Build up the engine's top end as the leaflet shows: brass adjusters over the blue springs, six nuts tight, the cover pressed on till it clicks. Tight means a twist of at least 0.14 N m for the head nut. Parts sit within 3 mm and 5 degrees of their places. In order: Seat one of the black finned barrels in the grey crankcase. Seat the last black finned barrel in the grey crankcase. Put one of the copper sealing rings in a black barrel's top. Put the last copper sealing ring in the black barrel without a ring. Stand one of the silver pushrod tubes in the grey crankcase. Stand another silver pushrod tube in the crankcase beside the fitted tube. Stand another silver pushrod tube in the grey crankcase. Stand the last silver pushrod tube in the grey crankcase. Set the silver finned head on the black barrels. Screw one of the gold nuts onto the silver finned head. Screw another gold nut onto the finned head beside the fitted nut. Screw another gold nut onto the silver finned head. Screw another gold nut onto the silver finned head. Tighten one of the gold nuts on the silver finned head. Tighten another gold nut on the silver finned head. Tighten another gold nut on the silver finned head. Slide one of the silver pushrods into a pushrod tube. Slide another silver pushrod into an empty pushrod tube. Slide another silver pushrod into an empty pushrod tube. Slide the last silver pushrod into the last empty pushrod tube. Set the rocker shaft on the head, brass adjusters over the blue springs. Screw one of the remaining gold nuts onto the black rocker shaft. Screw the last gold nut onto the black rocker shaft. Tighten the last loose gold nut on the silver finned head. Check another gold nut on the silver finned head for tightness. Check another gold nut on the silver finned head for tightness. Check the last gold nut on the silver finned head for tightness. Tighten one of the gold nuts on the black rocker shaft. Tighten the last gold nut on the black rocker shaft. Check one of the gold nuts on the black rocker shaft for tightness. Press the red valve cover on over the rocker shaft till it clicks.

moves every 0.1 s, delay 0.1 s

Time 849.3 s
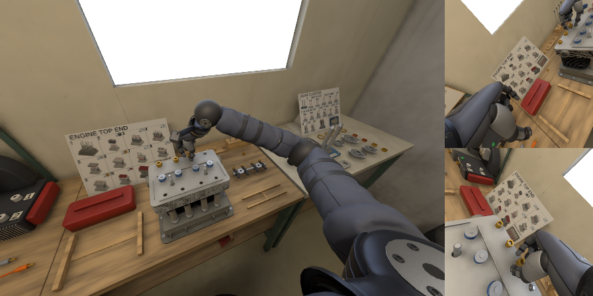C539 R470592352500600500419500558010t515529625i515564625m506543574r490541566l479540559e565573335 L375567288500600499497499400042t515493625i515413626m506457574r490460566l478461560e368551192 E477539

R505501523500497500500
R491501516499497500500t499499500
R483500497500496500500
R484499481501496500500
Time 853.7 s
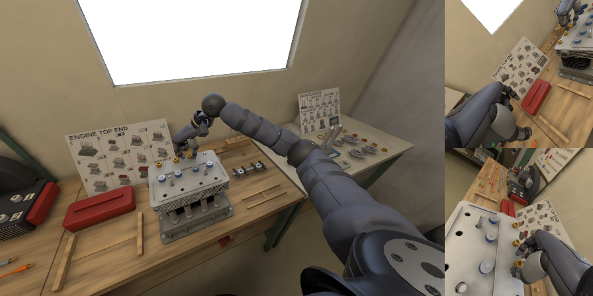C539 R470592352500600500400500505011t514527625i515564626m506543574r490541566l479540559e565574335 L375568288500600499497499400042t515493625i515413626m506457574r490460566l478461560e368551192 E477539

R503501525500496500500t500501500
R491501522500496500500t499500500
R485501508500496500500
R488500487500496500500
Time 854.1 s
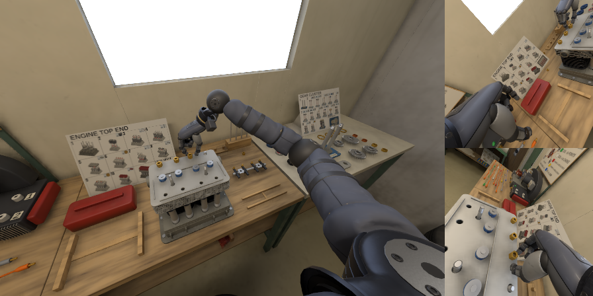C539 R471592359500600500400500498009t515530625i515565626m506543574r490541566l479540559e564574335 L375568289500600499497499400042t515493625i515413626m506457574r490460566l478461560e368551192 E477539

R498499475500497500500
R510499480500497500500
R517499493500496500500t506505499
R512500513500496500500
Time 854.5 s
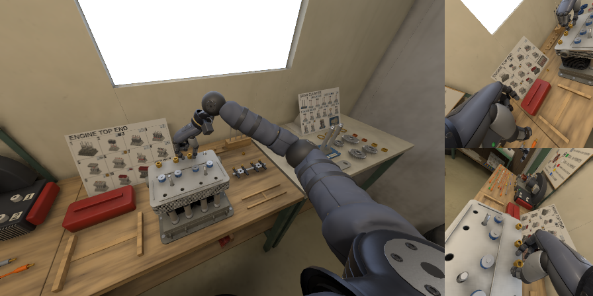C539 R470592352500600500400500493011t513527625i515564626m506543574r490541566l479540559e563575335 L375568288500600499497499400042t515493625i515413626m506457574r490460566l478461560e368551192 E477539

R501501525500496500500t501500500
R489501521500496500500i499499499
R483501506500496499500i499495498
R489500486500496500500
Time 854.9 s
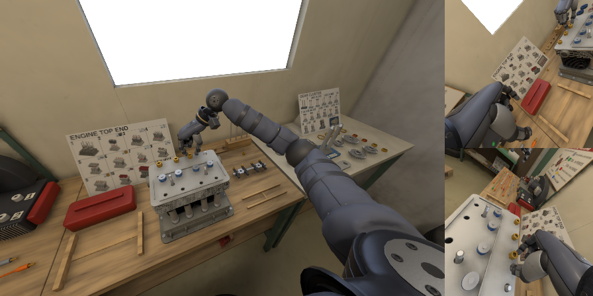C539 R471592359500600500401500487010t516529624i515565626m506543574r490541566l479540559e561574335 L375568288500600499497499400042t515493625i515413626m506457574r490460566l478461560e368551192 E477539

R501499475500497500500
R513499481500497500500t502502500i500500501
R518499496500496500500t505506499
R510500515500496500500t501503499e505496500
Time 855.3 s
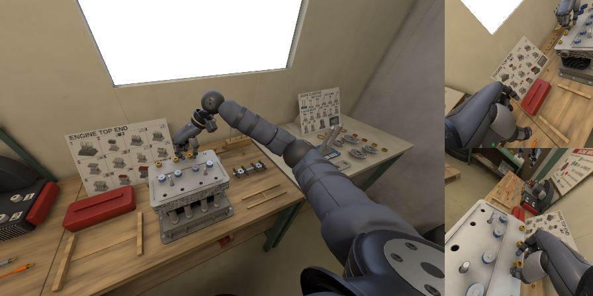C539 R470592352500600500402500481011t514527625i515564625m506543574r490541566l479540559e561575335 L375568288500600499497499400042t515493625i515413626m506457574r490460566l478461560e368551192 E477539

R498501524500496500500
R487501518500497500500t499499500i499498499
R483501503500497500500t500499500i500495498
R491500485500496500500
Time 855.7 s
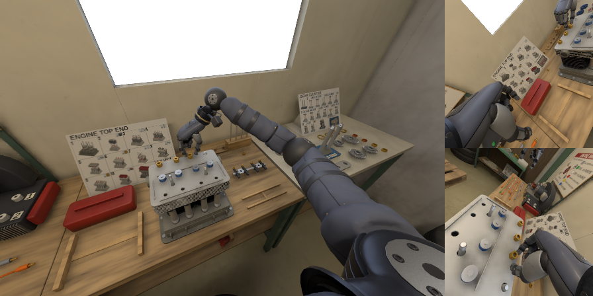C539 R471593359500600500403500475009t515530624i515565626m506543574r490541566l479540559e559573336 L375568288500600499497499400042t515493625i515413626m506457574r490460566l478461560e368551192 E477539

R504499476500496500500
R515499483500496500500
R518499498500496500500t505505500i500501501
R508500515500496500500
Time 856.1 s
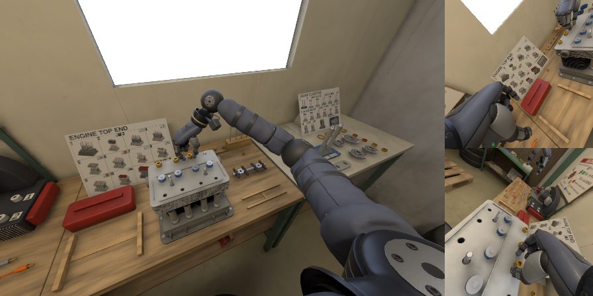C539 R471592352500600500405500470011t514527624i515563625m506543574r490541566l479540559e560574335 L375568288500600499497499400042t515493625i515413626m506457574r490460566l478461560e368551192 E477539

R495501524500496500500t500501500
R484501517500496500500
R483501502500497500500i499494499
R493500484500497500500i500498499
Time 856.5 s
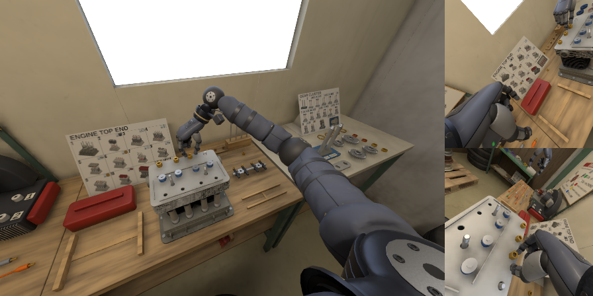C539 R470593359500600500407500464010t515530624i515566626m506543574r490541566l479540559e556573336 L375568288500600499497499400042t515493625i515413626m506457574r490460566l478461560e368551192 E477539

R507499475501496500500
R517499484500496500500e516501499
R518499500500496500500t506505499
R506500517500496500500t502502500
